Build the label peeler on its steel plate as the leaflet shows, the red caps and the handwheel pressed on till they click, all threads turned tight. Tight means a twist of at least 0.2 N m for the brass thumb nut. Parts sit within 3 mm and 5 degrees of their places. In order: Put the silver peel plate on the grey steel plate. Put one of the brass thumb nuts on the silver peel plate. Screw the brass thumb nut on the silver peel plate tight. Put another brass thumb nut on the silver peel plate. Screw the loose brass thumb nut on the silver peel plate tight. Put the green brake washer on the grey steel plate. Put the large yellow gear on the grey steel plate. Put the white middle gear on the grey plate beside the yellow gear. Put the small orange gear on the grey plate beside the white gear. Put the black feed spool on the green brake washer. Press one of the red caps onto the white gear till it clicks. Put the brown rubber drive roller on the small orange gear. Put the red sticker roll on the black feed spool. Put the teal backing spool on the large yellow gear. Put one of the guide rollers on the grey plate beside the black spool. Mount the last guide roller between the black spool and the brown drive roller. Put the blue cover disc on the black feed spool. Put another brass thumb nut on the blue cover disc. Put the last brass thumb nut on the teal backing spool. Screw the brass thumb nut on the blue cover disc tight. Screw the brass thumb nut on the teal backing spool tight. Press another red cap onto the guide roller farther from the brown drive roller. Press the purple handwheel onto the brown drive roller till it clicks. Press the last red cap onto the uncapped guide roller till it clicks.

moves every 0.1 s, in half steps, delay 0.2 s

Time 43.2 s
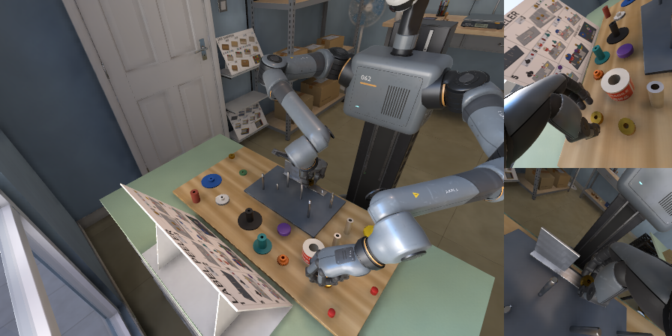C539 R541652416500600501574500567018t517530623i525563624m506565625r487540560e512574475 L538650328500600501599500489038t517480624i526426625m506425625r487460567e641594361

R498500500498602500500e479478579
R498500500498594500500t501514496i499493498m500492497
R498500498498560500500t500505499i500498499m500497499
R496500498498524500500t500499500i500501500m500501500r500500501 L498500500
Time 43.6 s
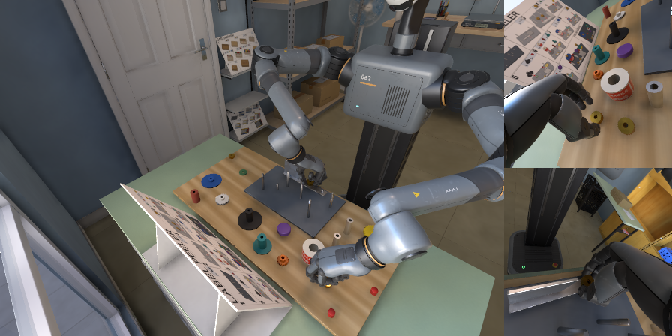C539 R541651416500600501600500497018t517530623i525564624m506565625r487541558e506571491 L538650328500600501599500489038t517480624i526426625m506425625r487460567e641594361

Rt500499500i500501500m500501500
R498502498500492500500t500498500i500501500m500501500
R498502498500454500500t500498500i500502500m500502500e506510462
R498502498500416500500t500496500i500503500m500504500
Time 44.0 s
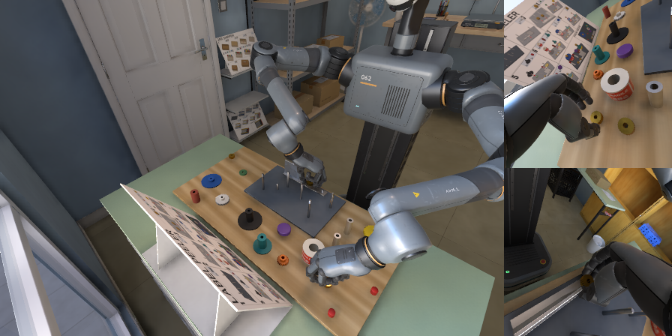C539 R541651416500600500598500478022t518528623i525566624m506567625r487541558e505569498 L538650328500600501599500489038t517480624i526426625m506425625r487460567e641594361

R500502498500400500500i500503500e519522417
R500500498500396502500
R502498498500394502500i500501500r500499502
R502500500502396502500t500499500r500499505e532508430
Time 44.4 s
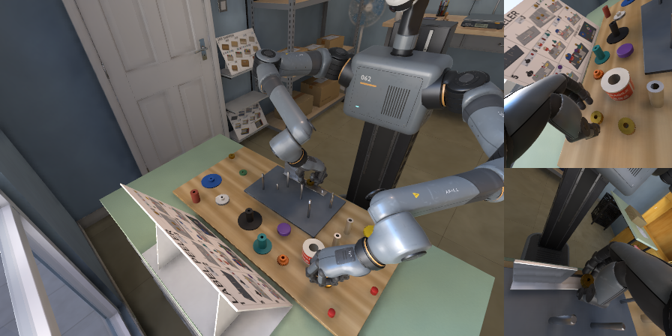C539 R541652416501600500593499537029t517525623i526570625m506571625r487541558e507572486 L538651328500600501599500489038t517480624i526426625m506425625r487460567e641594361

R502500500502396502500r500499506
R500500500502396502500t499502500i500498500m500496499r500500506e529498450
R502500500500394502500t499504500i500495500m500494499r500500504
R502498500500402502500e519488475 L500500500
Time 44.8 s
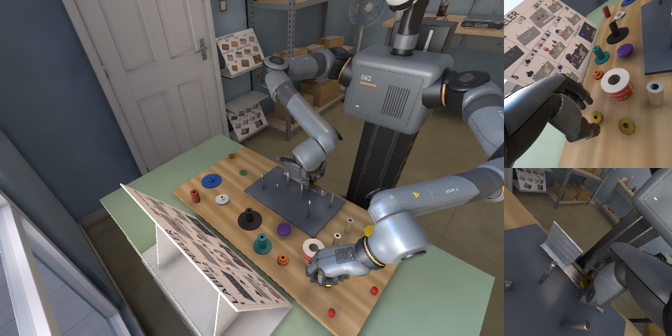C539 R541652416501600500541500591030t517524623i526570625m506571625r487540564e513575472 L538650328500600501599500489038t517480624i526426625m506425625r487460567e641594361

R502500500502438502500t500504500i500495500m500495500
Rt500499500i500499500m500499500
R500500500500496500500t501514496i499493498m500494498r500500499
Rt503528489i499486495m500488494r500500497
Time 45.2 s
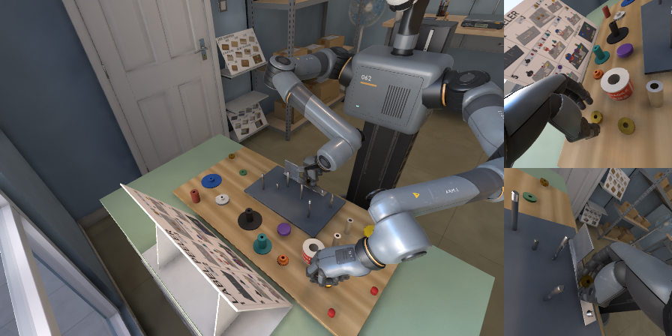C539 R542652415500600501486499599022t517527624i525566625m506565625r487540567e517573466 L538651328500600501599500489038t517480624i526426625m506425625r487460567e641594361

Rt504534486i499483494m500485493
R500498500500506500500t503531488r500500497
R500498502500542500500t503527489i499485495m500486494r500500497
R498500502498582502500t502520493i499489497m500490496r500500497
